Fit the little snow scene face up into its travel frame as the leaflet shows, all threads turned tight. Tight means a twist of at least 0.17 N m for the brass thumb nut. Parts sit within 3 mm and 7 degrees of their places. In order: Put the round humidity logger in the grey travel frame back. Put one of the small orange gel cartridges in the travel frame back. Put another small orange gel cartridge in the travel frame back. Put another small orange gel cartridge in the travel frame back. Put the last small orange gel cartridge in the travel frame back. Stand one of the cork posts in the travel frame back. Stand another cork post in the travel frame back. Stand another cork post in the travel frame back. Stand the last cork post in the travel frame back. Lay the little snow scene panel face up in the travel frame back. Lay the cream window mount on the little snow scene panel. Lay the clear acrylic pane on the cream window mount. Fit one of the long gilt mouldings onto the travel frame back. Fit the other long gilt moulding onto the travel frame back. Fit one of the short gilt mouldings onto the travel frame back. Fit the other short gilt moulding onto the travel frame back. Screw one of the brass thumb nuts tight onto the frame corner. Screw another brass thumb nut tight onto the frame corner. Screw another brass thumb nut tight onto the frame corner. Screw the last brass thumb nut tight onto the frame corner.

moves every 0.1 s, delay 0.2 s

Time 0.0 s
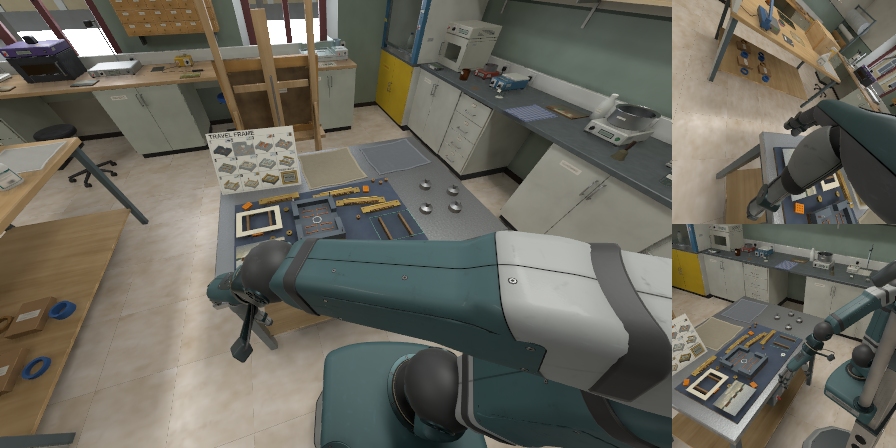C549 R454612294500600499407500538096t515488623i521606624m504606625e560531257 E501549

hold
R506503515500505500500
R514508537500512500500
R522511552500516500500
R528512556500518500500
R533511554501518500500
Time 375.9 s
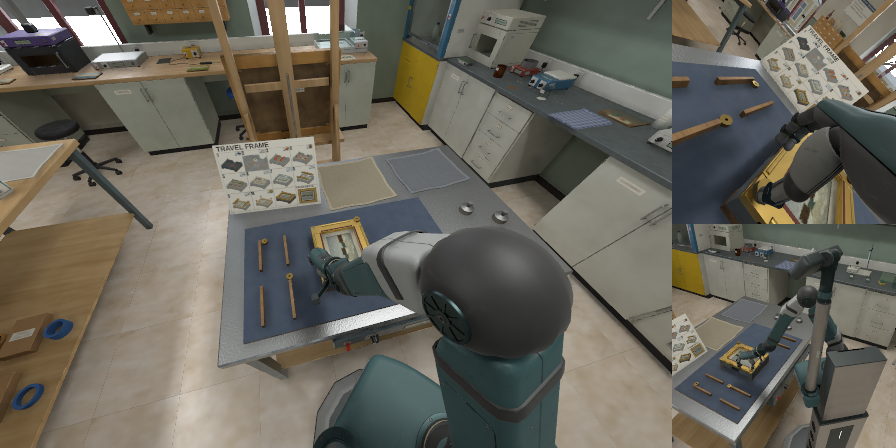C551 R488664342491598516451482585059t517501624i524574626m506574626e531542273 E536551

R509507502t503530499
R508507499503501501500t501531498
R506507496t497530497
R503506494t495529496
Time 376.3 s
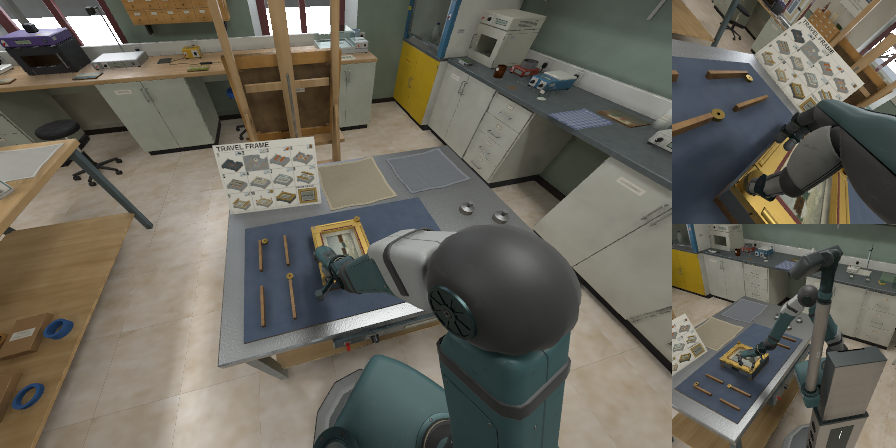C551 R492664342492598516454482587052t525508625i524574626m506574626e533541272 E536551

R498506494503499501500t493525495
R494505494503498501500t494522495
R494504493502498501500t494519495
R497504493502498501500t496516496
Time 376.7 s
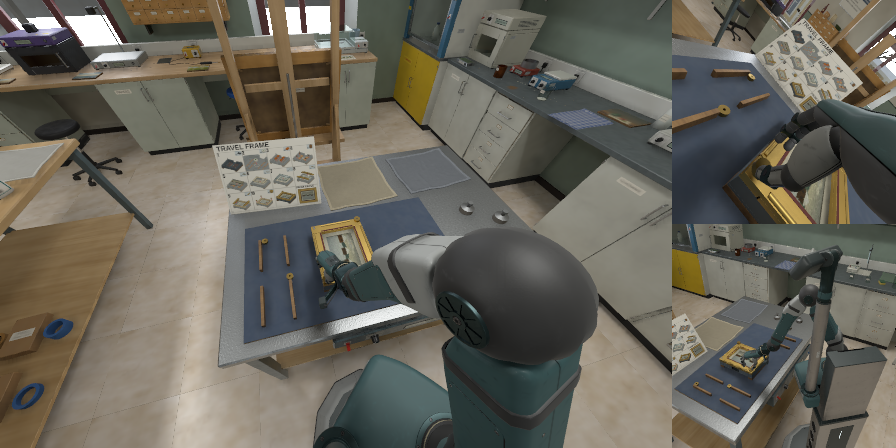C551 R492665337491598517453481586036t519523624i524574626m506574626e533540271 E536551

R501505496t499512497
R504507499501501500500t500508498
Rt501504499
R501505502t500499501
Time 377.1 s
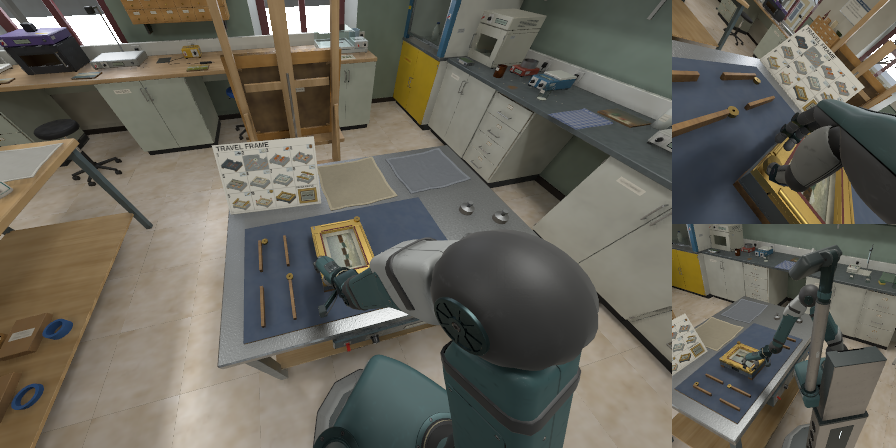C551 R493666334490598517452480585026t515533621i524574626m506574626e533540270 E536551

R500505503501500500500t499496502
R499505502t499493503
R499505502t498491503
R499504502t498488503
R500500501t498486503
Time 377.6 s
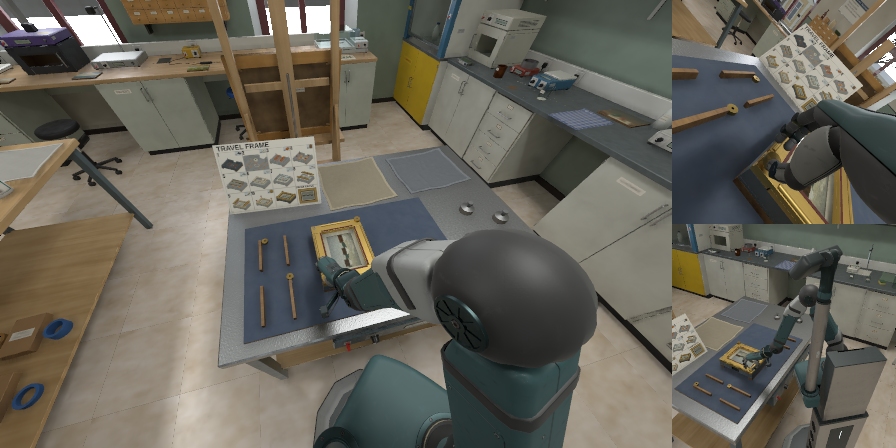C551 R493666334490598518452479585027t516532622i524574626m506574626e533540270 E536551

R500495500t498484503
R501493500t498486502
R500492499t500497500
Rt501502499
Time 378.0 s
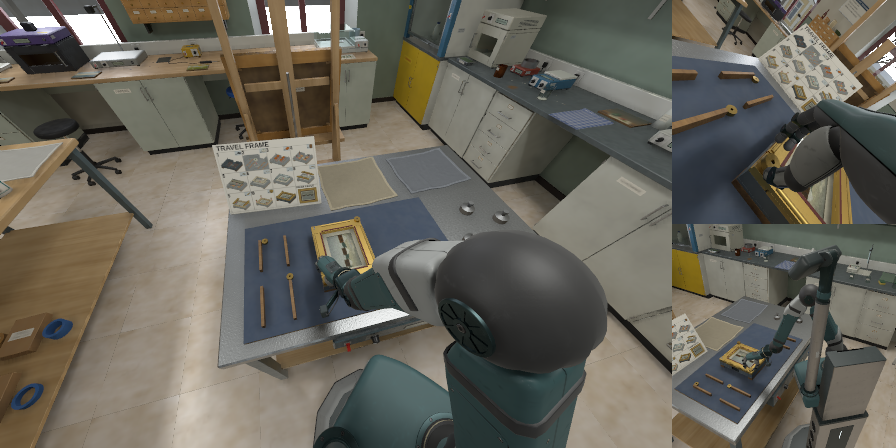C551 R493664334490598518452480585042t514517625i524574626m506574626e534539268 E536551

hold
R500504501
R500509500
R500511500
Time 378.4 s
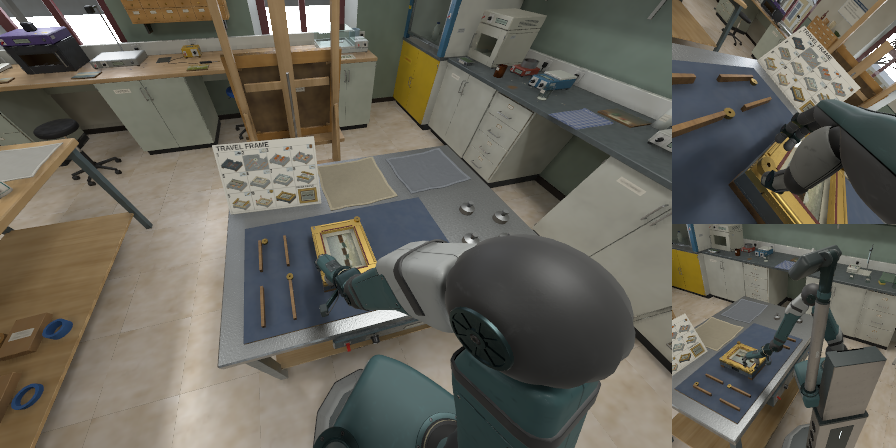C551 R493663334490598518452479585040t515519625i524574626m506574626e534539268 E536551

R500510500
hold
hold
hold
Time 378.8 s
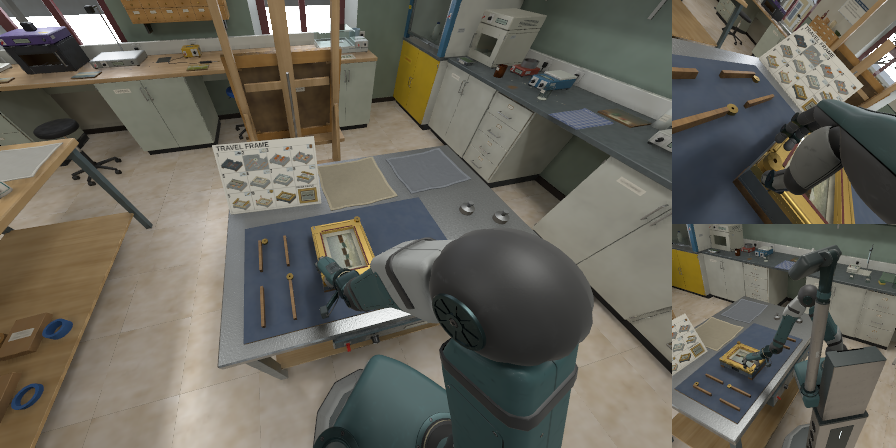C551 R493667334490598518452479585040t515519624i524574626m506574626e533541271 E536551

R499497503
R496495506
R491496505500499500500
R487498504500498500500
